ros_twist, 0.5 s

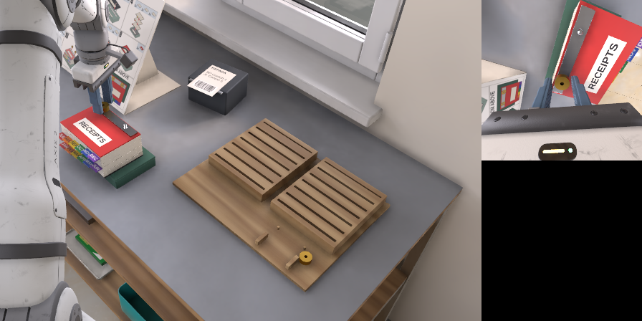R 553 403 121, 0 0 -100, -97 -24 0, 32. Camera -30 -309 826, 62 36 -70, 56 -83 6

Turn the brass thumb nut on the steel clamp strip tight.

twist: {linear: {x: -0.001, y: -0.001, z: -0.001}, angular: {x: -0.01, y: 0.00, z: 2.08}}
gripper: {position: 0.032}
